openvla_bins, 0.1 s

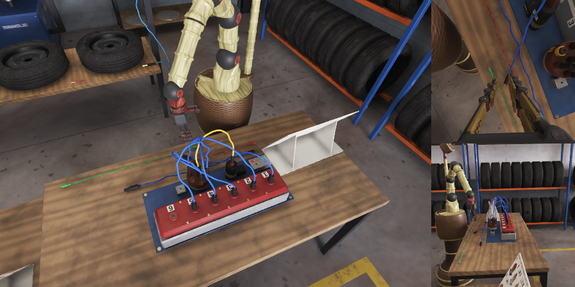R -137 -39 1236, 14 65 75, 3 75 -66, 28. Base. Camera 1059, 1 -66 -75

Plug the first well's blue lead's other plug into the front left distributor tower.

119 139 140 129 137 148 54 128 128 128
